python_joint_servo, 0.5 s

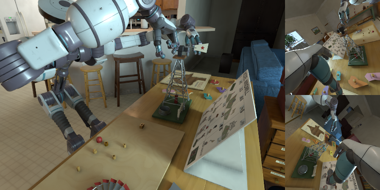R joints 136 27 -71 93 98 -69 -17, 757 99 331, 25 5 -97, 12 99 8, 33, tips 24 21 141, 24 94 140, 8 55 93. L joints 119 87 -64 95 124 -65 -38, 685 528 256, 20 -21 -96, -68 67 -29, 119, tips 21 14 152, 30 -130 154, 6 -130 154. Torso joints 274. Camera 1108 -537 491, -56 71 -44, 79 61 -2
right.servo_j([2.371, 0.467, -1.235, 1.622, 1.712, -1.208, -0.302])
right.gripper.move(0.033)
right.move_thumb(0.024, 0.021, 0.141)
right.move_index(0.024, 0.094, 0.140)
right.move_middle(0.008, 0.055, 0.093)
left.servo_j([2.080, 1.520, -1.111, 1.655, 2.157, -1.140, -0.670])
left.gripper.move(0.119)
left.move_thumb(0.021, 0.014, 0.152)
left.move_index(0.030, -0.130, 0.154)
left.move_middle(0.006, -0.130, 0.154)
torso.move(0.274)

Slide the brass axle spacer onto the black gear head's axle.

right.servo_j([2.285, 0.735, -1.260, 1.873, 1.654, -1.157, -0.103])
right.gripper.move(0.019)
right.move_thumb(0.024, 0.027, 0.135)
right.move_index(0.025, 0.085, 0.135)
right.move_middle(0.009, 0.054, 0.092)
left.servo_j([2.082, 1.519, -1.110, 1.654, 2.155, -1.142, -0.668])
